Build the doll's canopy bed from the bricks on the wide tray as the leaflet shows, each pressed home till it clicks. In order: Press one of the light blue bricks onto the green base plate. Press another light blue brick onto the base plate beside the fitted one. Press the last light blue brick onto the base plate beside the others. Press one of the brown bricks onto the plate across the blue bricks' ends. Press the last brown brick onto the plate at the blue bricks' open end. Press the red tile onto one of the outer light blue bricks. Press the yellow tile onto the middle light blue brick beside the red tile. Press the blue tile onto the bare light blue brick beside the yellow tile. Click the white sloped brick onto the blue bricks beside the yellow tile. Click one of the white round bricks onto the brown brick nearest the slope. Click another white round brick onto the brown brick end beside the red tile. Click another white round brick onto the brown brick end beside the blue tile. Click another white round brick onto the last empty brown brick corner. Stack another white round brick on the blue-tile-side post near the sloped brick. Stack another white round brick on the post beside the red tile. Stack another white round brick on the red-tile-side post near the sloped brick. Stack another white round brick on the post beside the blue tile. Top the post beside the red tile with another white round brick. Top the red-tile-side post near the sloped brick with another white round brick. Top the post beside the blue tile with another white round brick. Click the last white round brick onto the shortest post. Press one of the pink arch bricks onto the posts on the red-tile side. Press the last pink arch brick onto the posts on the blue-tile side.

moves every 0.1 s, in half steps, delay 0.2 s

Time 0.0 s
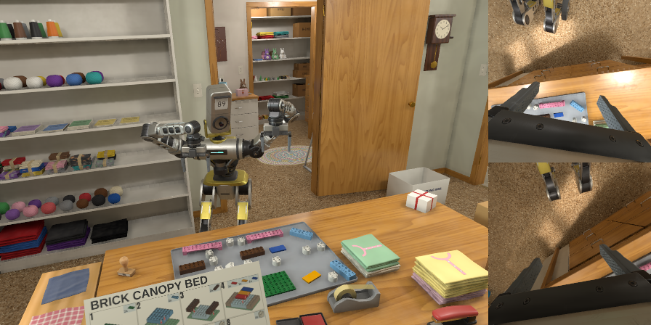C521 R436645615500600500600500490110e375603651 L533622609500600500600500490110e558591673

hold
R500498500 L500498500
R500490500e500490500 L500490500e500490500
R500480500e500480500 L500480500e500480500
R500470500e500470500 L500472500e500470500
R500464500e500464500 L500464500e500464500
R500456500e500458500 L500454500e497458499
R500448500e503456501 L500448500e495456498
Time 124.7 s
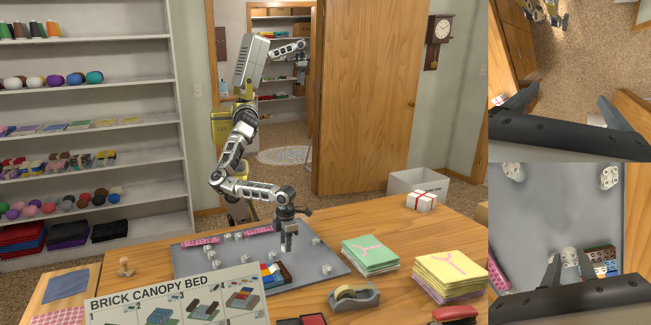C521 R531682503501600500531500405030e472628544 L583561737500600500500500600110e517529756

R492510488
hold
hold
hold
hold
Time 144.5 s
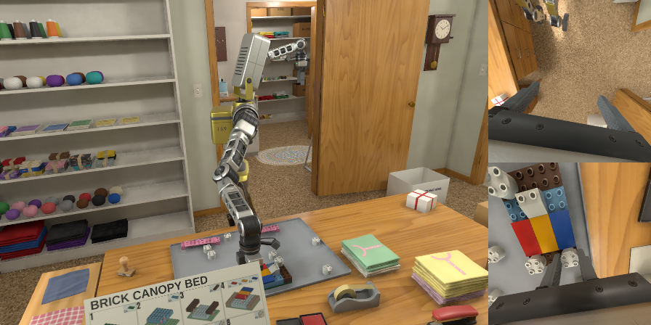C521 R498690469499600500531500405030e478621537 L583561737500600500500500600110e517529756

hold
R500496500
R500484500
R502472504e488502504
R512462523
R524458546
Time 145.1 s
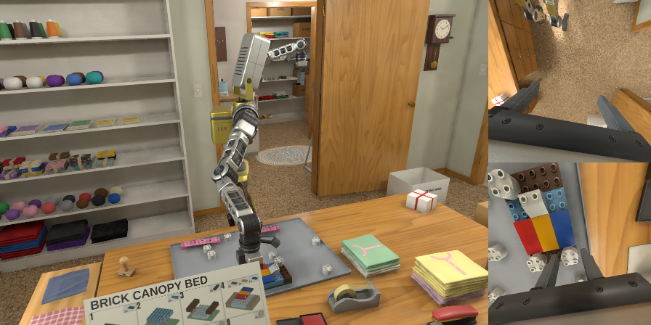C521 R498688469500600500531500405041e477621537 L583561737500600500500500600110e517529756

R532474567502498499500
R540496581
R545506587500498500500e474534545
R547506591500498500503e482534543
R547506591502498499500e486530539
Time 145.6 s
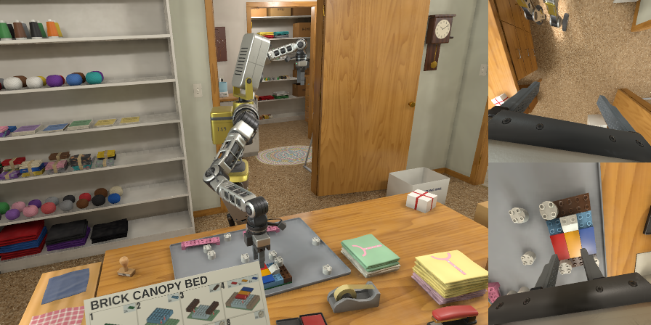C521 R505681482500600500531500405041e467625544 L583561737500600500500500600110e518529756

R545510587502498499500e490526532
R543520579502498499500e495526530
R535528567502498499500e500524527
R522530543
R509528518
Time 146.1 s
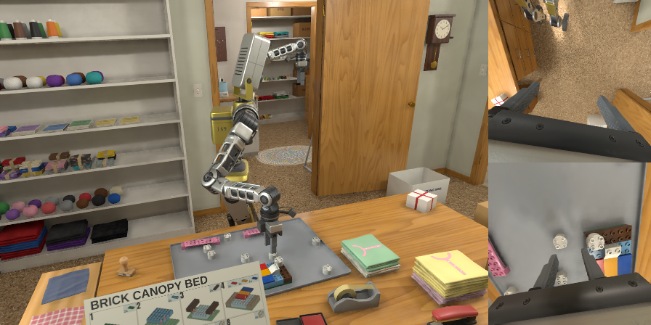C521 R518685508500600500533500406044e464633554 L583561737500600500500500600110e518529756

R503518505
hold
hold
hold
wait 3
R499516498
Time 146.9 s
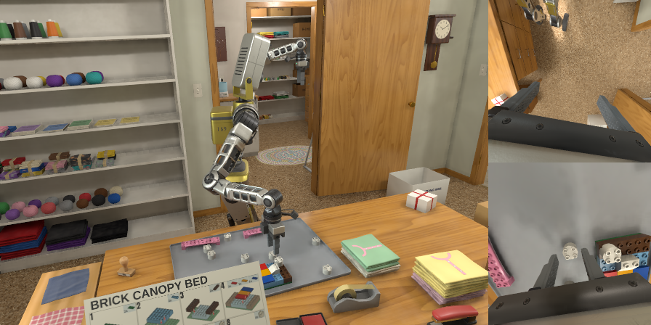C521 R520689512500600500534500406044e464636557 L583561737500600500500500600110e517529756

R498532496
R497534499
R497526499
R500514500
R500506500
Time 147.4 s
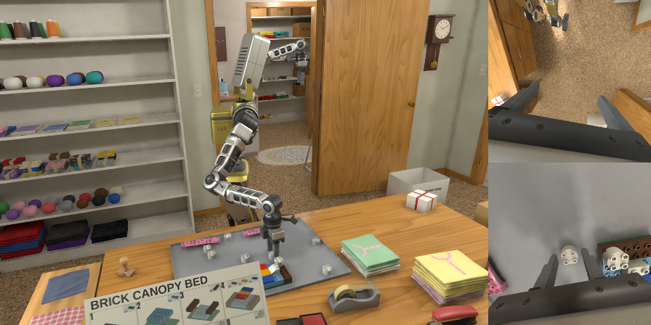C521 R520695511500600500534500406044e465637558 L583561737500600500500500600110e517529756

hold
R500500500500498500478
hold
hold
hold
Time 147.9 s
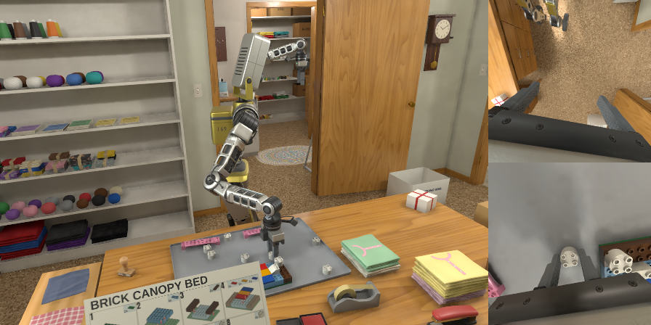C521 R520696511500600500534500406031e465637558 L583561737500600500500500600110e517529756

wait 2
R500486500
R499468498
R502446490500502500500e501492488
R506430477e509488478
R514440452500502500500
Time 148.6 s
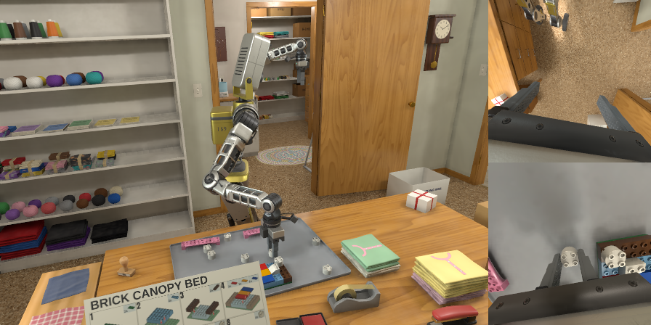C521 R520693511500600500534500406031e464636557 L583561737500600500500500600110e517529756

R520460426
R524478411500502500500
R525490408500504500500
R523500414e561474453
R520504422498502501500e560476460
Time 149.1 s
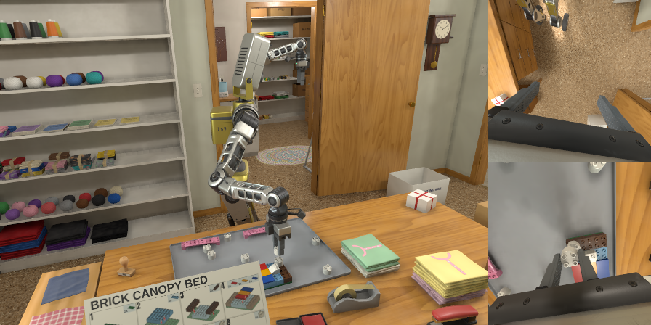C521 R524680496500600500533500405031e472630546 L583561737500600500500500600110e517529756

R514512445
R508516471
R502512490
hold
R500502500
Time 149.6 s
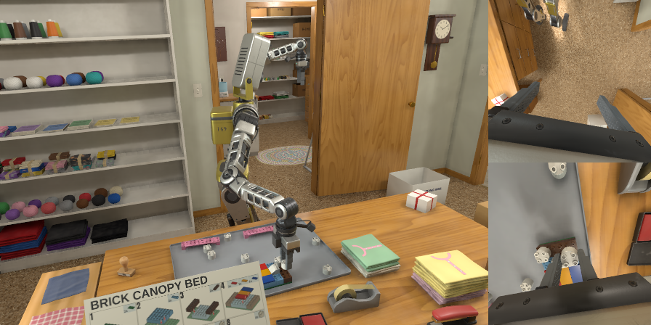C521 R528682479500600501531501405031e485624536 L583561737500600500500500600110e517529756

hold
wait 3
R500512500
R500524500
R500528500
R499526498
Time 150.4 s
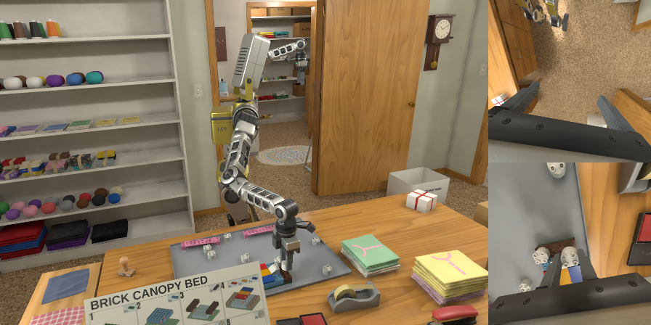C521 R528683479500600500531500405031e485624536 L583561737500600500500500600110e518529756

R499516498
R500506500
hold
hold
R500504500
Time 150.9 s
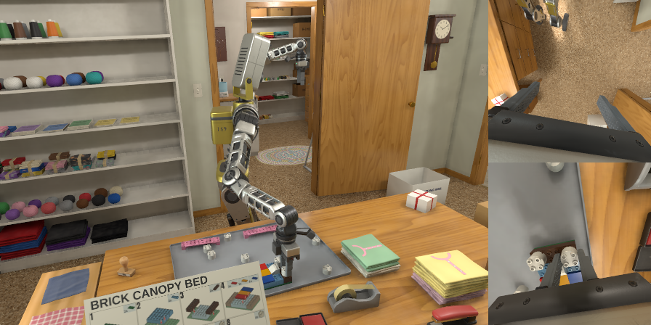C521 R528688478500600500531500405031e487625537 L583561737500600500500500600110e518529756

R500510500
R500516500
R500520500
R500520500
hold
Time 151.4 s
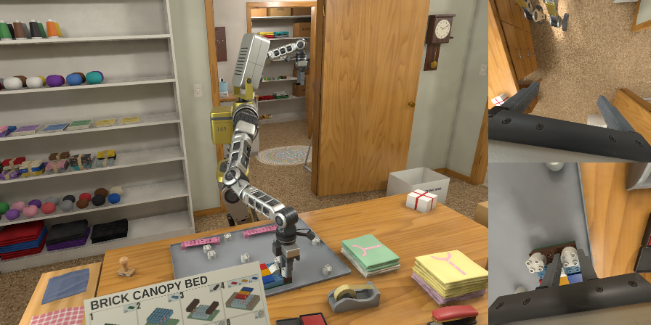C521 R528689478500600500531500405031e487626537 L583561738500600500500500600110e518529756

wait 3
R500506500
R500500500
hold
R500498500500502500511
hold
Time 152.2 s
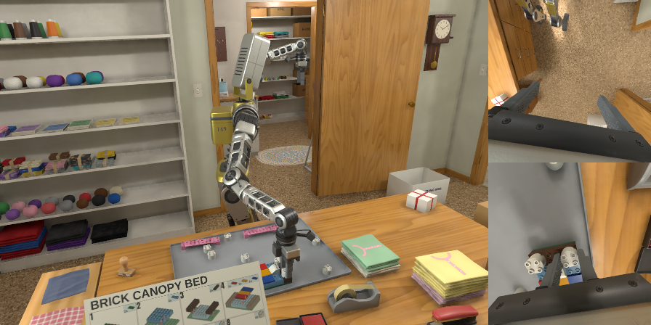C521 R528690478500600500531500405031e487626537 L583561737500600500500500600110e517529756

hold
hold
hold
hold
R500486500
R504470500
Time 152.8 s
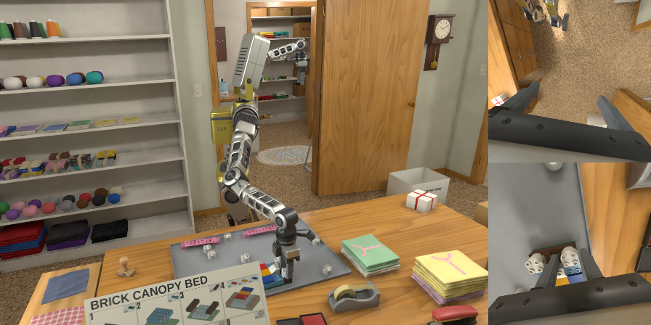C521 R528690478500600500530500405042e487626537 L583561737500600500500500600110e518529756

R526460507e505496497
R550460514500498500500e522496495
R574478518e541496492
R590500521e557498493
R597512522e568502496
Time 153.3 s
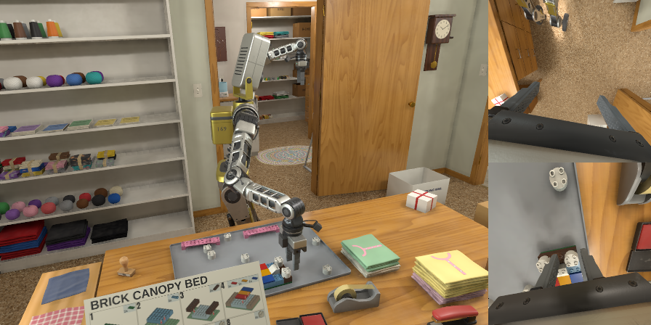C521 R536682480500600500531500405042e488624536 L583560737500600500500500600110e517529756

R597514522499500498497e572502501
R590518521e573502505
R578522520502498499500e571502511
R554524513
R528522506
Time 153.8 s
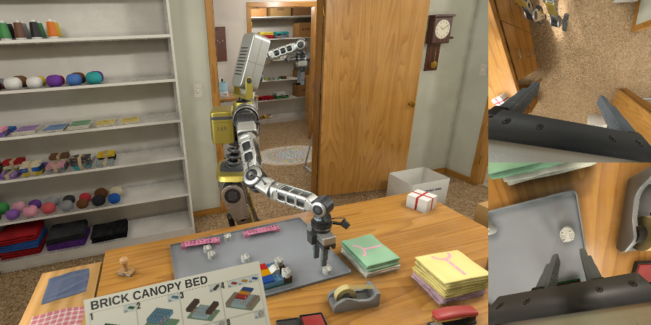C521 R561686486500600500531500405039e507624535 L583561737500600500500500600110e517529756

R511514503
hold
hold
hold
hold
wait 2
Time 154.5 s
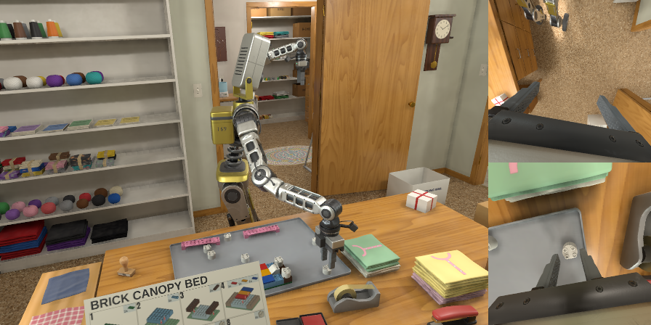C521 R567689488500600500532500405039e515625537 L583561737500600500500500600110e517529756

R500516500
R499532498
R500534500
R500526500
R500516500
hold
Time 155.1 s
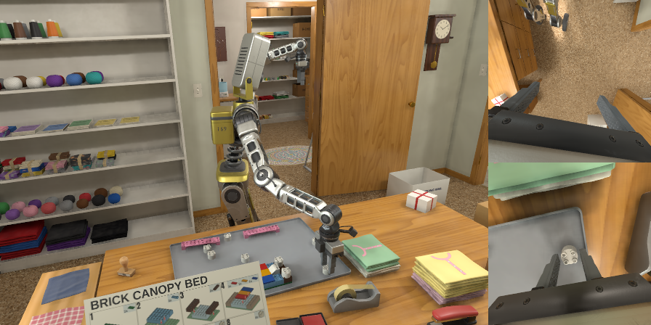C521 R567694488500600500532500405039e517625538 L583561737500600500500500600110e517529756

R500500500
R498500501498500501483
hold
R500500500500500500500
hold
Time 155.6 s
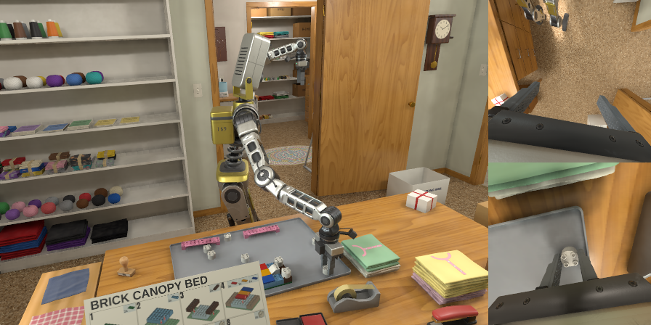C521 R567696488500600500532500405031e518626538 L583561737500600500500500600110e517529756

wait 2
R500486500
R496468497
R474452493
R447446489e435496484
R426452484
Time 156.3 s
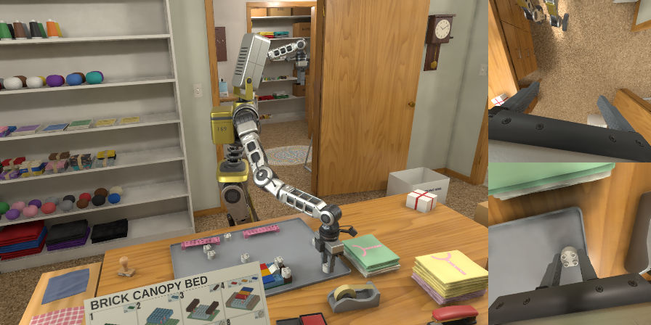C521 R566693488500600500532500405030e516625537 L583561737500600500500500600110e517529756

R413462480502502499500
R409464477
R410466479e433494501
R413472480e442498505
R418480481499502503500e452498507
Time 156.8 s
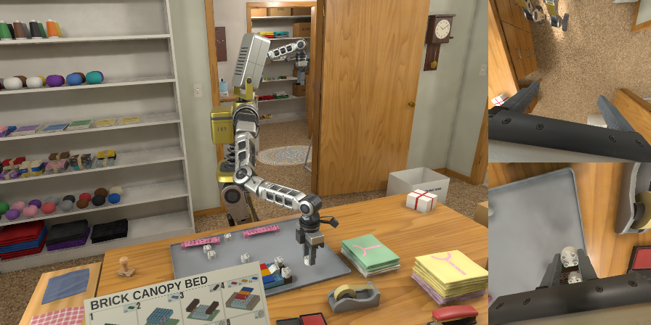C521 R547681483501600500531500405030e495623534 L583561737500600500500500600110e518529756

R443494485
R467508492
R486510498
R497504499
hold
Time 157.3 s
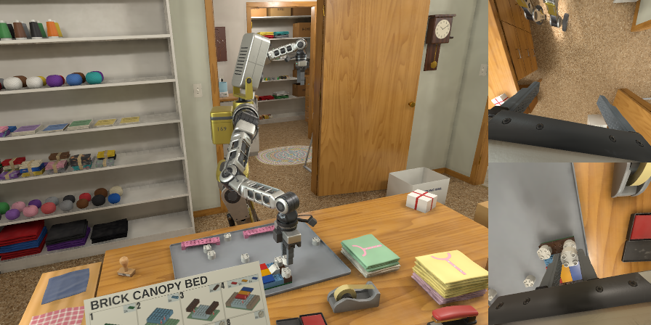C521 R529677479500600500530500405030e484622535 L583561737500600500500500600110e517529756

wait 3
R500500500
hold
hold
R500512500
R500524500
R500528500
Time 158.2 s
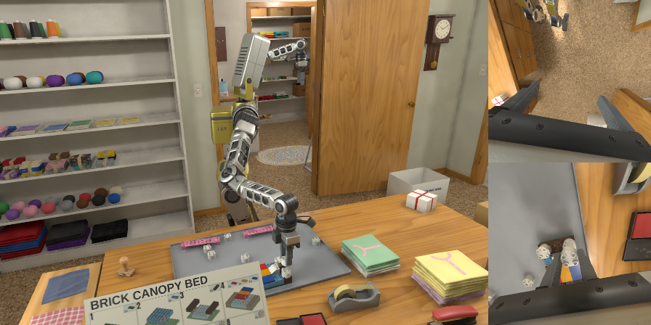C521 R528678478500600500530500405030e484623536 L583561737500600500500500600110e517529756

R500526500
R500520500
R500516500
R500516500
R500518500
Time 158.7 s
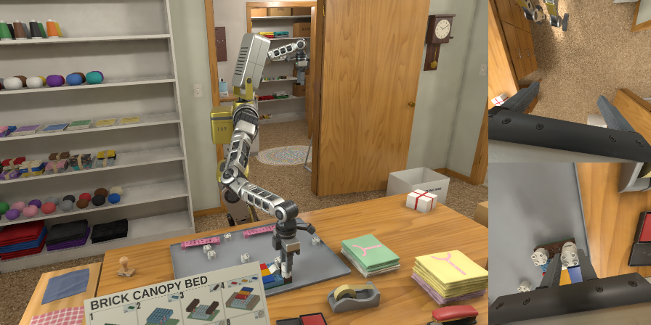C521 R528684478500600500530500405030e485624536 L583561737500600500500500600110e517529756

R500520500
hold
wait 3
R498506501
R500500500
hold
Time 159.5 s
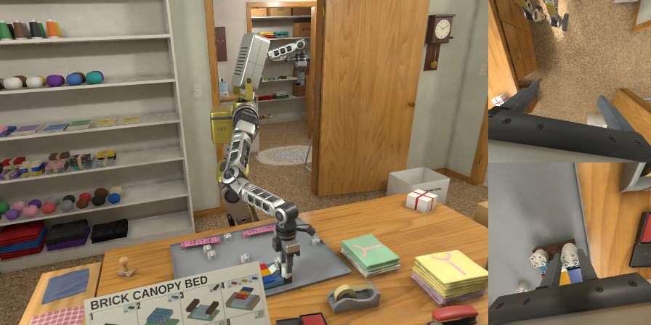C521 R528685478500600499530499405030e486624536 L583561738500600500500500600110e517529756

R500500500502500499511
hold
R500498500500500500500
hold
R498498501
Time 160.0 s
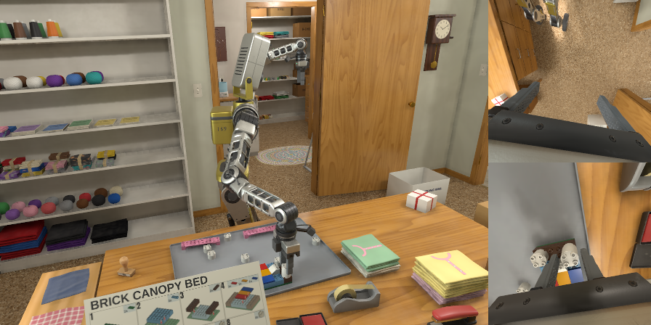C521 R528685478500600500530500405041e486624536 L583561737500600500500500600110e517529756

R500488500
R497474504
R483462515500502500500
R465460532e453512522
R445478546500504500500
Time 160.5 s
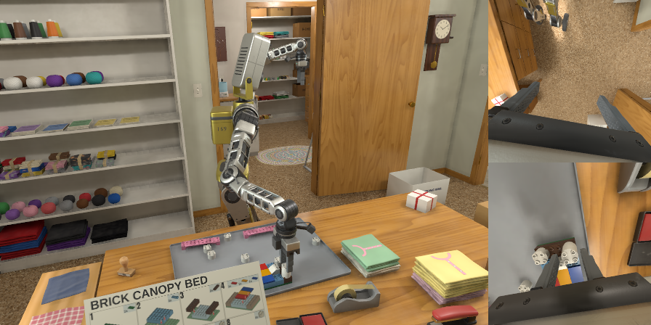C521 R528682479500600500530500405041e484623536 L583561737500600500500500600110e517529756

R433502557500506500500
R427518563500506500500
R428524562502506499503
R430526561503504501500
R432526560501504502500e447516568
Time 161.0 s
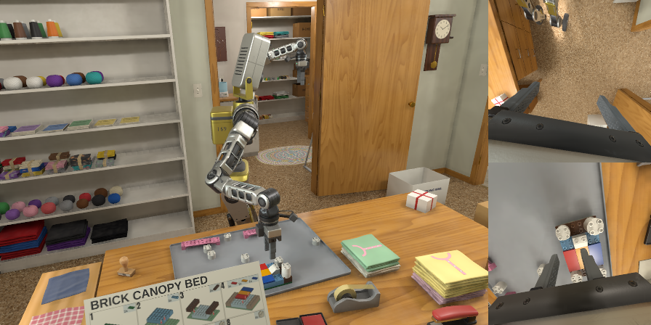C521 R513678492500600499526499403041e467628547 L583561737500600500500500600110e517529756

R436530555500504500500e454516569
R444532549500504500500e462510560
R465530532
R483524515
R494514505
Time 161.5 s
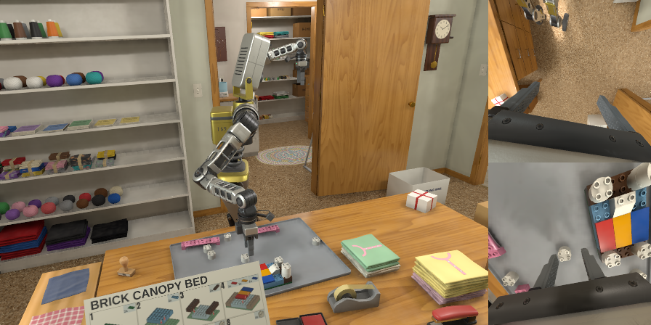C521 R495686507500600499522499402044e453632565 L583561737500600500500500600110e517529756

R496506502502502499500
hold
hold
hold
hold
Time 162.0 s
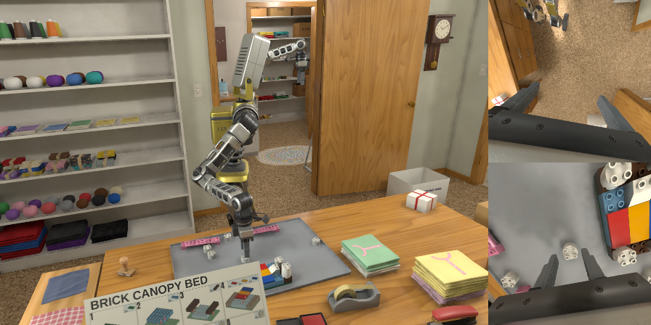C521 R493689509501600500521500402044e451633568 L583561737500600500500500600110e518529756

hold
R499514498
R499530498
R499532498
R500526500
R500516500
hold
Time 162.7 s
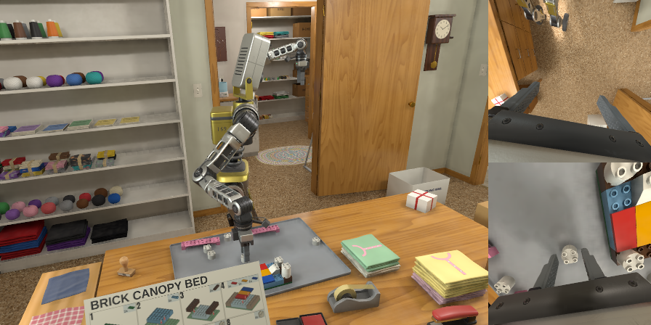C521 R493694509500600500521500402044e452634568 L583561737500600500500500600110e518529756

hold
R500498500499500503478
hold
R500500500500500500500
hold
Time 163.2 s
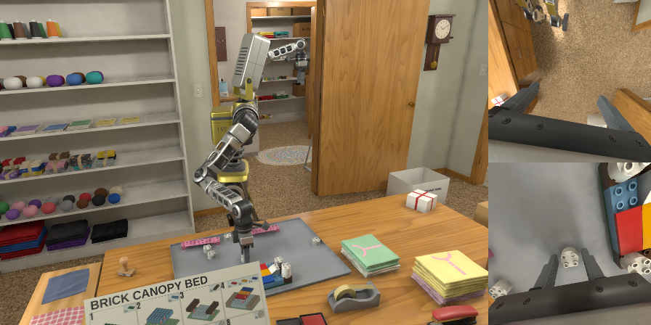C521 R493696509500600500521500402031e453634568 L583561737500600500500500600110e518529756

hold
hold
R500484500
R499466498500498500500e496494497
R501442488500496500500e495486487
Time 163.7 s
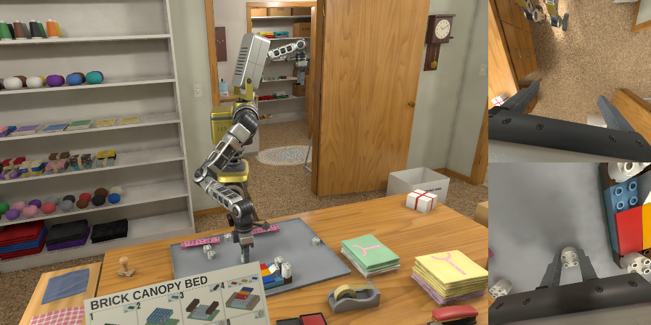C521 R493696509500600500521500402031e453634568 L583561737500600500500500600110e518529756

R502426474500494500500e496476471
R502430447500492500500e507470449
R502446425500492500500e521470435
R502464413500494500500e531470430
R501480416500494500500e535474437
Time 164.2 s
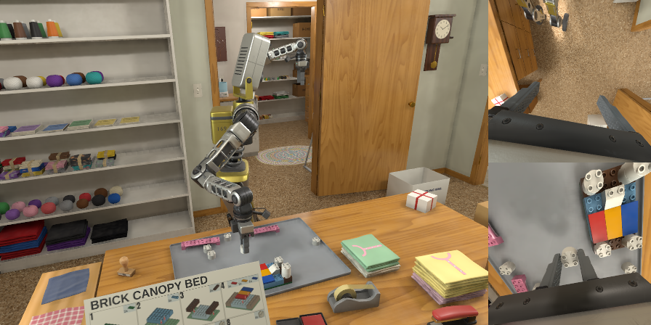C521 R493679500500600500526500403031e452629562 L583561738500600500500500600110e517529756

R501498441
R500508466
R500508487
hold
hold
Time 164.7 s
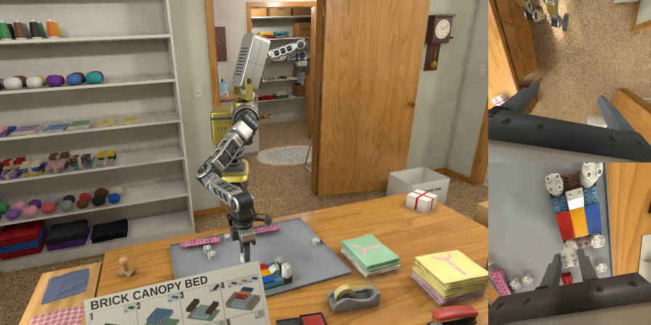C521 R493677484500600500529500404031e460624548 L583561737500600500500500600110e518529756

hold
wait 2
R500500500500498500500
hold
hold
R500512500
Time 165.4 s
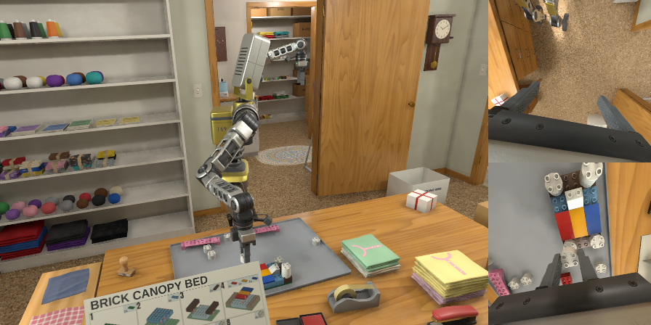C521 R493677484500600500530500405031e460624548 L583561737500600500500500600110e518529756

R500524500
R499528498
R499526498
R500516500
hold
